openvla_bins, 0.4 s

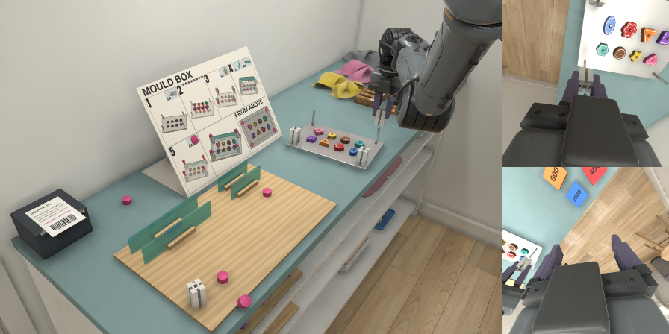R 601 -300 1253, -1 82 57, 98 -11 18, 94. L 386 -161 1183, -1 83 57, -84 -31 44, 26. Base. Camera 655, 1 -82 -57

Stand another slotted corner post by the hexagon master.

128 128 128 128 128 128 255 131 131 132 128 128 128 1 128 128 128
